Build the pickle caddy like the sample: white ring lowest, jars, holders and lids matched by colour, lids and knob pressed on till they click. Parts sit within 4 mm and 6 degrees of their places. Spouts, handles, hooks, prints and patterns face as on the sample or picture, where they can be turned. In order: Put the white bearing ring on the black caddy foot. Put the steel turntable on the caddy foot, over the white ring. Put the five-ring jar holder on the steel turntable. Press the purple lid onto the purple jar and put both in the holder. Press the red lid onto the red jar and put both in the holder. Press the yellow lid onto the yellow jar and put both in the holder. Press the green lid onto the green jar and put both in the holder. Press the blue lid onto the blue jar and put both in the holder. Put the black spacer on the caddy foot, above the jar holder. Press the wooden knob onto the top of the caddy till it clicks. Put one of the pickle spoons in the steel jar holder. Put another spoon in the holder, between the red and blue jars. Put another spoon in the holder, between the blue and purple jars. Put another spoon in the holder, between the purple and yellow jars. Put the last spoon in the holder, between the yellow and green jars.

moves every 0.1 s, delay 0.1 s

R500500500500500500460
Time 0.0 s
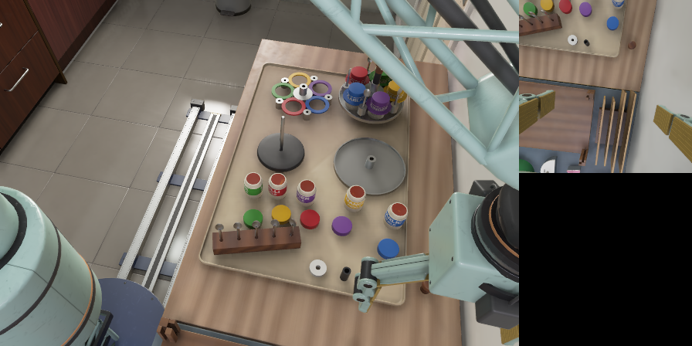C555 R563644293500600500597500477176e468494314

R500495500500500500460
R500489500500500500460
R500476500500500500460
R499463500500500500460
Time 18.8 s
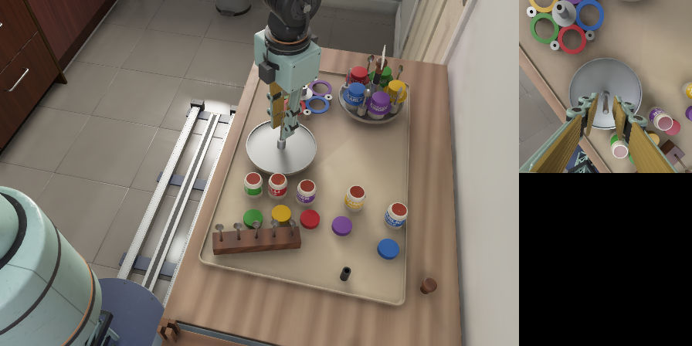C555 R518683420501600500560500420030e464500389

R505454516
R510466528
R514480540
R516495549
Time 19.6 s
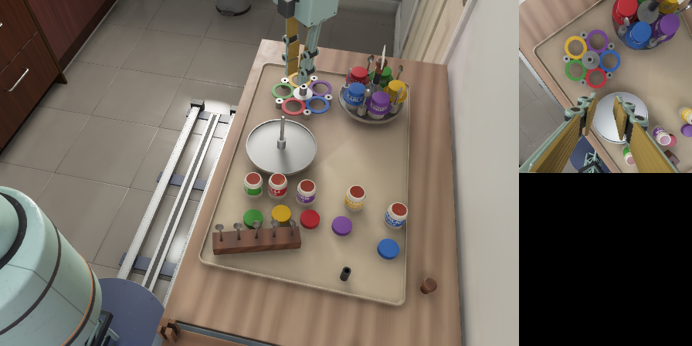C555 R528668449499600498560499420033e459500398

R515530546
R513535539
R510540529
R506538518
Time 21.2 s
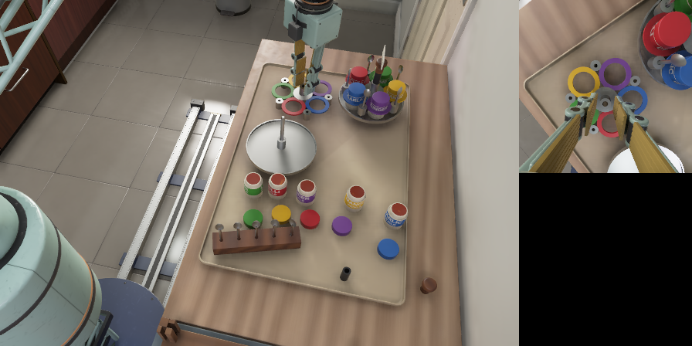C555 R535698470500600500560500420033e473526419

hold
R501502500
hold
R500500500500500500478
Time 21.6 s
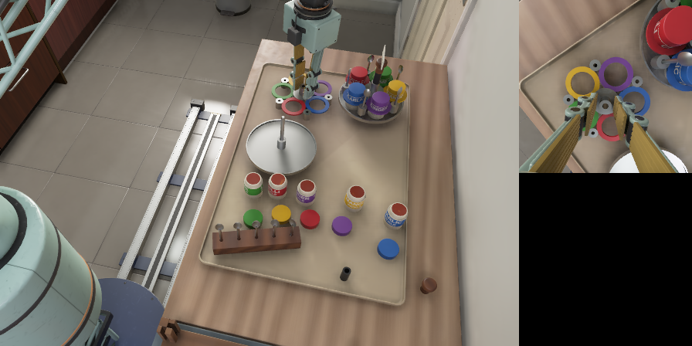C555 R535701470500600500560500420033e474528420

hold
hold
hold
hold
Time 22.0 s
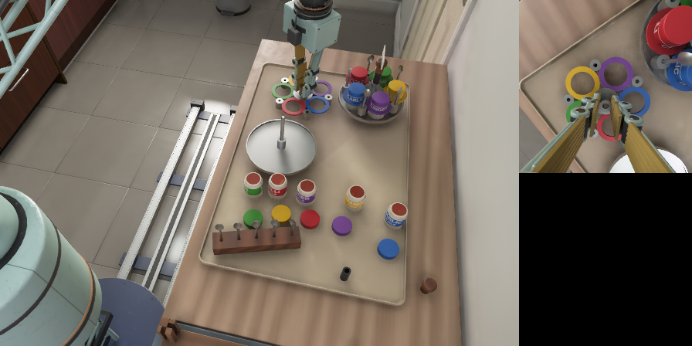C555 R535701470500600500560500420021e474528420

hold
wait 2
R500494500
R498486500500501500500
R491475498500504500500
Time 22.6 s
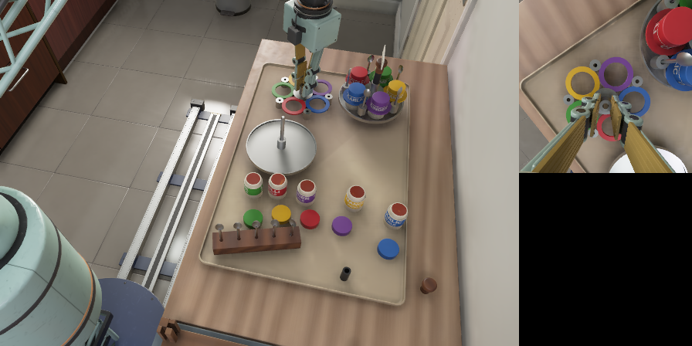C555 R535699470500600500560500420020e474528419

R482468496500508500500
R471465491500517500500
R464466487499527501500
R462469483499534502500
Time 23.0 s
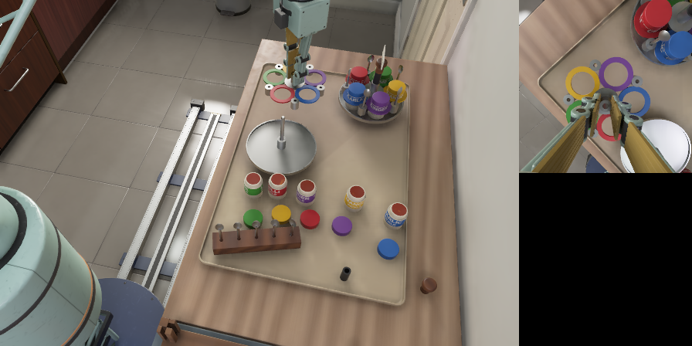C555 R526686467502600501544500410020e466517415

R464469479499539502500
R468469474499542502500
R472468470499543503500
R479468464499544503500
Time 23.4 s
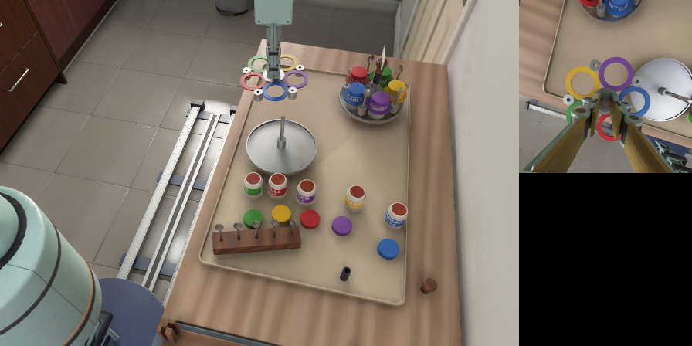C555 R512673458502600501488501401020e453502407

R486468459499544502500
R496471456499543502500
R505475454499543502500
R515483453499540502500
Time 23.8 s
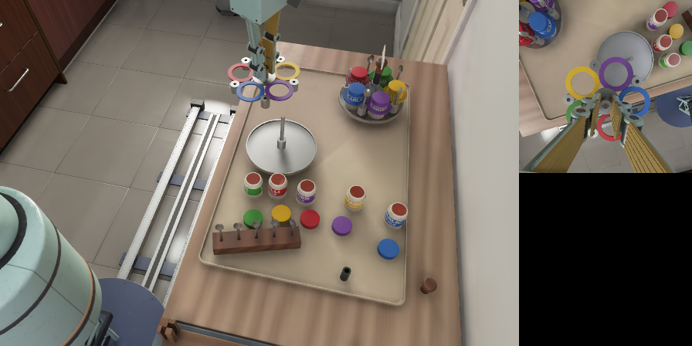C555 R507660441501600502431502428020e444489393

R521492453498535502500
R524504460498526501500
R523514469498516500500
R516518482498508499500
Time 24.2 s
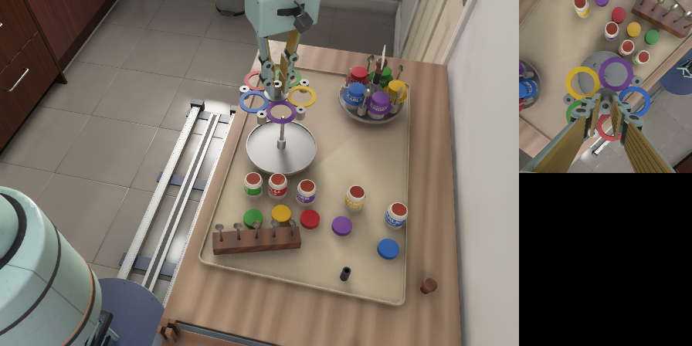C555 R515658423499600502406500465020e446486381

R509515491
R503509497
R501504500499500499500
hold
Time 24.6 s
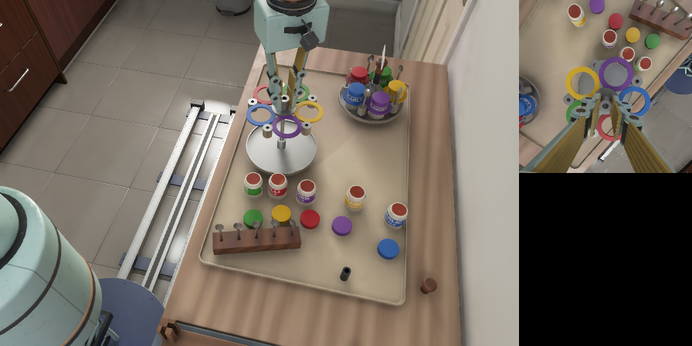C555 R518664420500600500405500469020e452489381

hold
R500505499
R500510499
R501516500
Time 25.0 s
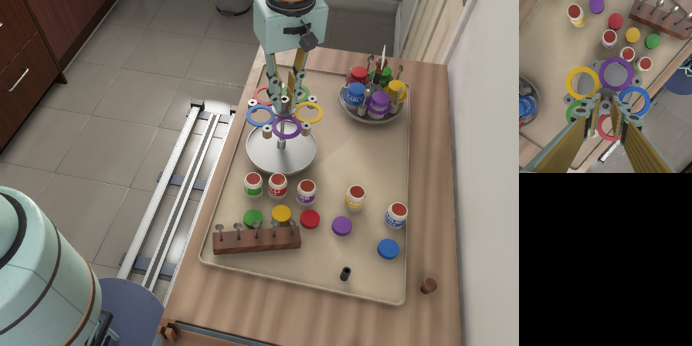C555 R518665420500600500405500469020e452489382

R500520500
R500530500
R500539500
R500542500
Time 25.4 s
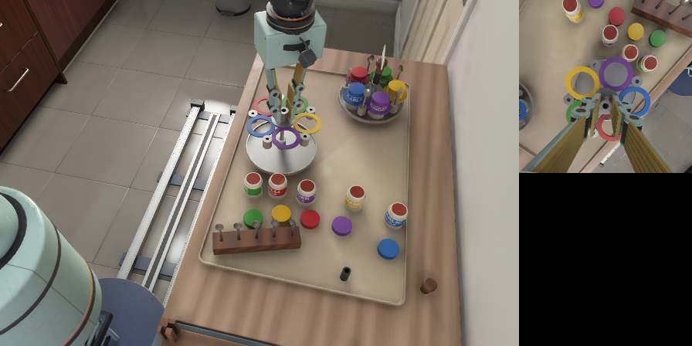C555 R518675420500600500405500470020e457494385

R500539500
R500528500
R499517500
R499506500
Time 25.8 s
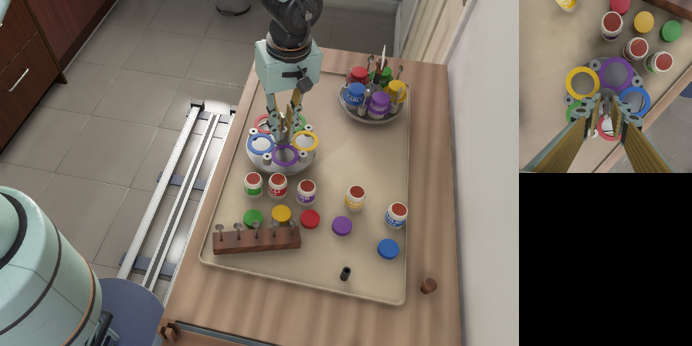C555 R518690420500600500405500470020e467503390

hold
hold
R500500500500500500510
hold
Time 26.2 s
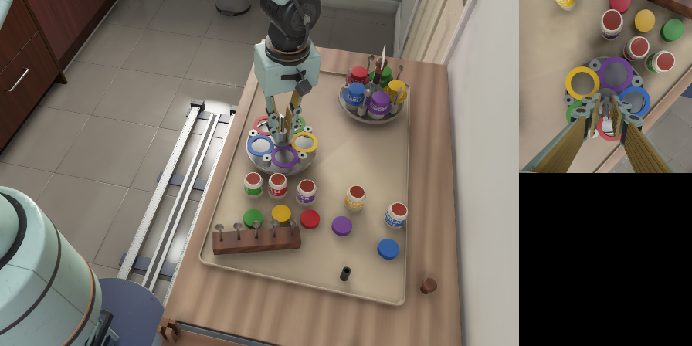C555 R518691420500600500405500470020e468504391

hold
hold
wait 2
R500499500
R500494500
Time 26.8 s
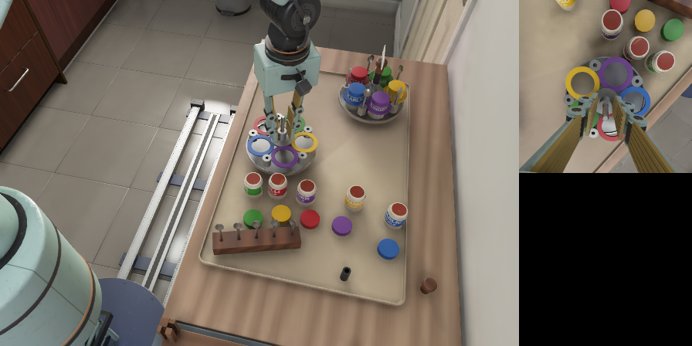C555 R518691420500600500405500470030e467504391

R500485500
R500471500
R500459500500500500527
R501456498
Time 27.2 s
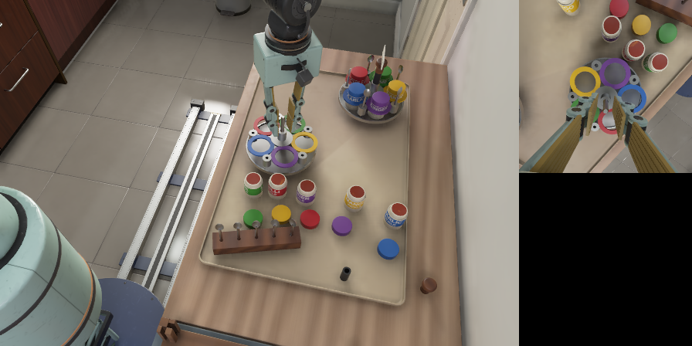C555 R518683420501600500405501470030e464500388

R503461495
R510475485500502501500
R517488473500504501500
R524502462500507501500
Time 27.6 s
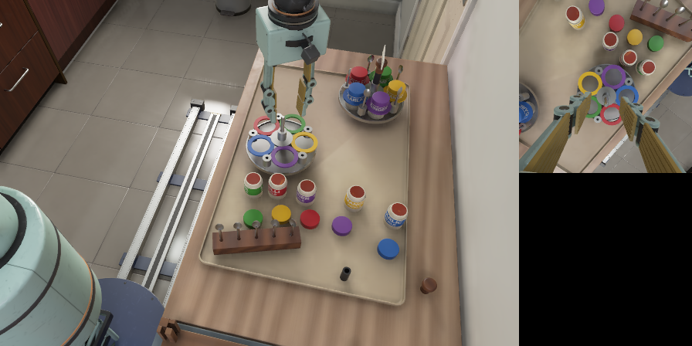C555 R520668416501600501404501471057e455491381

R527511457499510501500
R528518454499512500500
R529521455499513500500
R528522455499514499500
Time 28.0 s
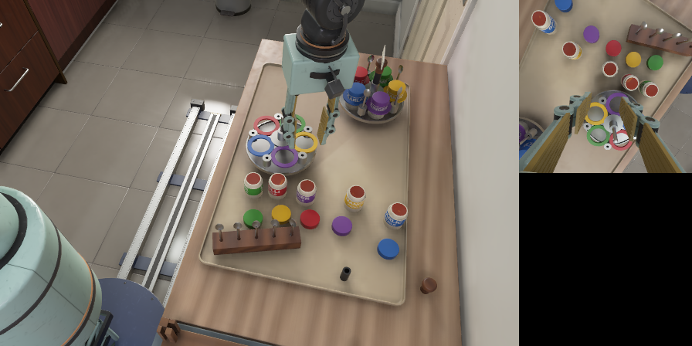C555 R530672400499600501401499483057e464494372

R528523456499514499500
R527524455499514499500
R527524456498513498500
R526523459498510498500
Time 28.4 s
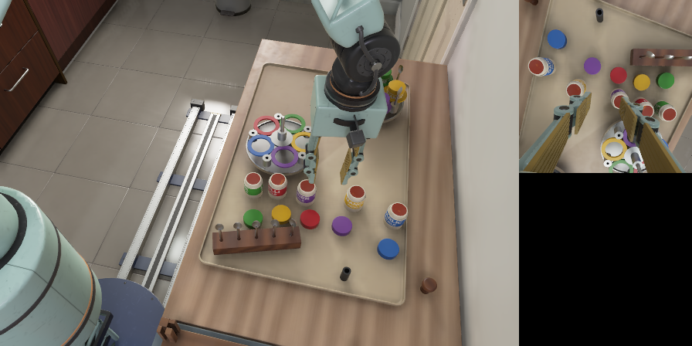C555 R543683379498600502400498506057e476501362

R522520464498507498500
R516517474
R510513486499501499500
R504507495
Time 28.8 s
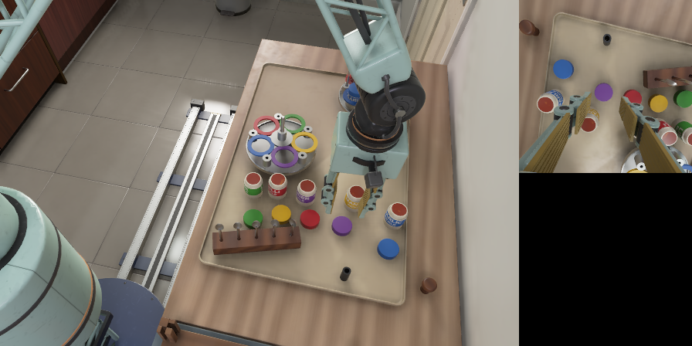C555 R551691366499600501401499514057e485508354

hold
hold
R499499500499500499500
hold
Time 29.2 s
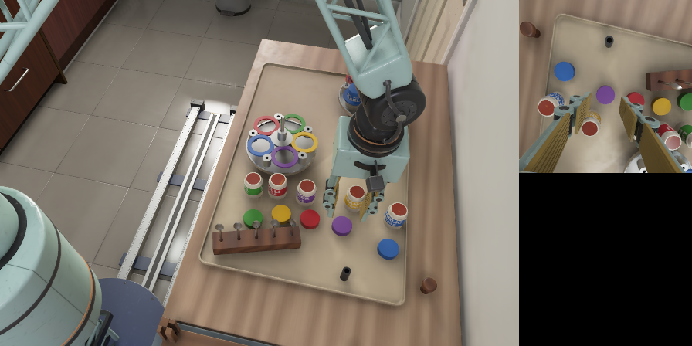C555 R552692365500600500401500514057e487509354

R500500500
R501502500
R500508500
R499515500
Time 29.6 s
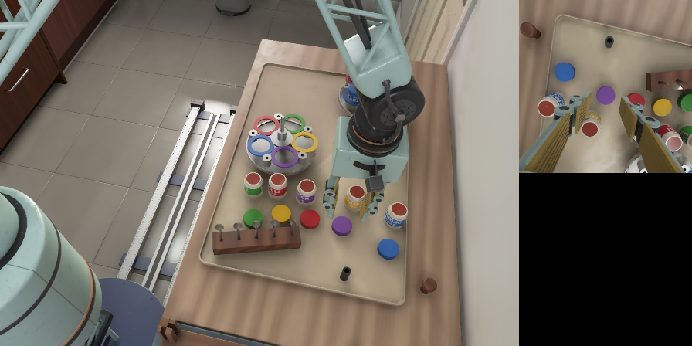C555 R552692365500600500401500514057e487509354

R500526500
R500533500
R500530500
R500519500
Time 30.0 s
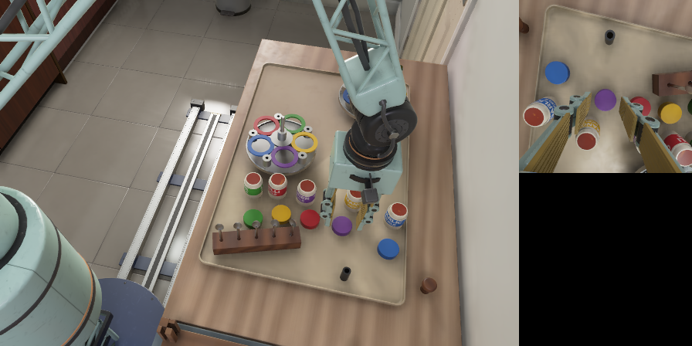C555 R552704365499600500401499514057e493516355

R500508500
hold
hold
R500499500500500500477
